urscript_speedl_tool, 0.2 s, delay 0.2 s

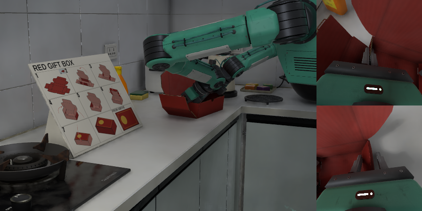R 199 361 1931, -56 73 39, 57 1 82, 44. L 74 366 1775, -69 65 33, 43 1 90, 2. Base. Camera 400, 0 20 98, 100 0 0

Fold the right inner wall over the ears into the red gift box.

speedl(in_tool([-0.004, 0.002, 0.006, 0.04, -0.02, -0.01]), a=5) # right
rq_move(255) # right
speedl(in_tool([0.000, 0.002, -0.001, 0.00, 0.00, 0.00]), a=5) # left
rq_move(217) # left
set_base([0.000, -0.001, 0.00])
